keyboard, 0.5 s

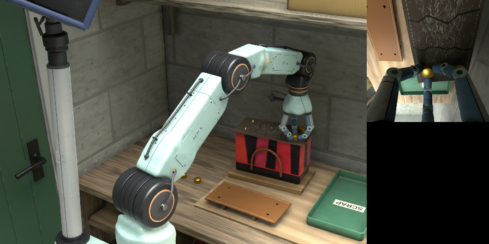R 326 788 1492, -1 100 1, 91 1 42, 21, tips 0 -19 145, 16 10 145, -16 9 145. Base. Camera 990, -2 44 90, 100 5 0

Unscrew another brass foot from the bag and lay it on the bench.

> d1 q63 x15
